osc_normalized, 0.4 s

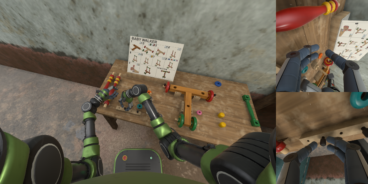R 463 99 61, -24 22 -95, -49 -87 -7, 22, tips 0 -20 146, 12 19 147, -12 19 147. L 578 171 107, 62 -58 -53, 51 -23 83, 15, tips 0 17 145, 12 -15 147, -12 -15 147. Base. Head 0 57. Camera 103 1 841, 54 0 -84, 0 -100 0

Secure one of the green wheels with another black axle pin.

[-0.004, 0.004, -0.015, 0.000, 0.000, 0.000, 0.75, 0.000, 0.032, 0.000, 0.000, -0.022, 0.000, 0.000, -0.026, 0.000, 0.000, 0.000, 0.000, 0.000, 0.000, 0.000, 0.68, 0.000, 0.021, 0.000, 0.000, -0.026, 0.000, 0.000, -0.025, 0.000, 0.000, 0.000, 0.000, 0.000, 0.000]
